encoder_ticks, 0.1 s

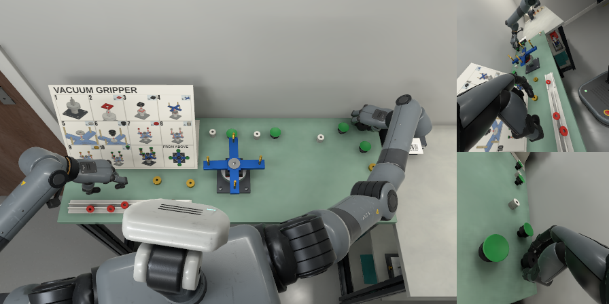R joints 14 54 18 44 88 -70 -102, 487 -671 26, 29 -15 -94, 70 71 10, 31, tips 17 20 123, 26 69 125, 6 67 125, -13 40 67. L joints 14 74 -23 131 96 -64 -40, 417 184 153, -1 0 -100, -9 100 0, 23, tips 17 -19 108, 26 -74 109, 6 -43 75, -13 -40 66. Torso joints 748. Camera -39 -46 1141, 43 -12 -89, -25 -97 0
2210,2667,2248,2550,3052,1254,891,31,17,20,123,26,69,125,6,67,125,-13,40,67,2202,2893,1788,3542,3138,1322,1594,23,17,-19,108,26,-74,109,6,-43,75,-13,-40,66,748

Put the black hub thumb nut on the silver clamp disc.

2206,2668,2250,2558,3052,1254,896,15,17,31,122,26,65,124,6,65,124,-13,40,64,2201,2893,1789,3542,3138,1322,1593,23,17,-19,107,26,-74,109,6,-43,75,-13,-40,66,748
